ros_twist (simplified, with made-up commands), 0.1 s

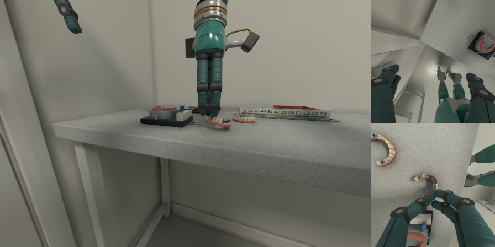R 435 -84 45, -8 -1 -100, -96 27 7, 0, tips 0 -10 145, 12 10 147, -12 4 145. L 452 231 193, 0 0 -100, 0 -100 0, 126, tips 0 75 145, 12 -74 147, -12 -74 147. Base. Camera 186 -10 77, 96 -10 -24, -11 -99 0

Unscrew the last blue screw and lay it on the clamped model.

right_twist: {linear: {x: 0.000, y: 0.000, z: 0.000}, angular: {x: 0.00, y: 0.00, z: 0.00}}
right_gripper: {position: 0.000}
right_thumb: {thumb_x: 0.000, thumb_y: 0.000, thumb_z: 0.000}
right_index: {index_x: 0.000, index_y: 0.000, index_z: 0.000}
right_middle: {middle_x: 0.000, middle_y: 0.000, middle_z: 0.000}
left_twist: {linear: {x: 0.000, y: 0.000, z: 0.000}, angular: {x: 0.00, y: 0.00, z: 0.00}}
left_gripper: {position: 0.126}
left_thumb: {thumb_x: 0.000, thumb_y: 0.000, thumb_z: 0.000}
left_index: {index_x: 0.000, index_y: 0.000, index_z: 0.000}
left_middle: {middle_x: 0.000, middle_y: 0.000, middle_z: 0.000}
cmd_vel: {linear: {x: 0.000, y: 0.000}, angular: {z: 0.00}}
